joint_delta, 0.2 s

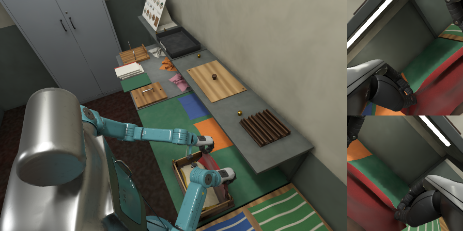R joints 30 2 -44 87 -11 -72 45, 522 -24 152, 13 0 -99, 99 2 13, 0, tips 17 37 125, 21 51 123, 5 49 121. L joints 25 22 -38 100 2 -69 43, 520 157 153, 14 0 -99, -99 -1 -14, 0, tips 18 -36 125, 21 -50 122, 5 -49 120. Torso joints 428. Base. Camera 258 -361 1064, 15 67 -73, 93 -34 -12

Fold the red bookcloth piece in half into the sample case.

R486501498498500504503500t500507499i500496498m500499499 L488500498498501502502500t501493499i500503499m500501500 B500500500
